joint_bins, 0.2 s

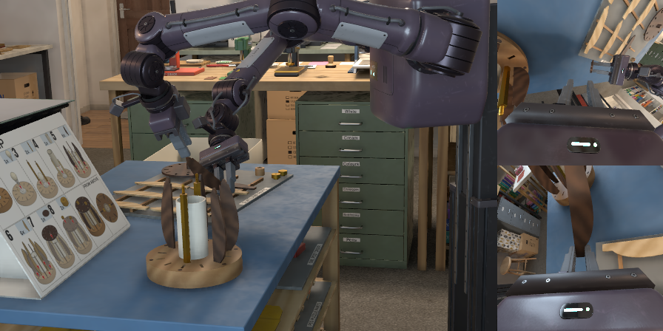R joints 92 60 -122 106 -20 25 -91, 467 -108 77, 8 78 -62, 80 -42 -42, 17. L joints 108 2 -127 48 -70 70 -56, 562 14 209, -37 -41 -83, -16 -86 49, 26. Torso joints 773. Base. Camera 668 1697 574, -14 -96 -24, -99 15 -4

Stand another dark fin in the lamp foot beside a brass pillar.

122 119 127 115 142 148 105 0 122 135 143 133 126 127 147 60 130 128 128 128
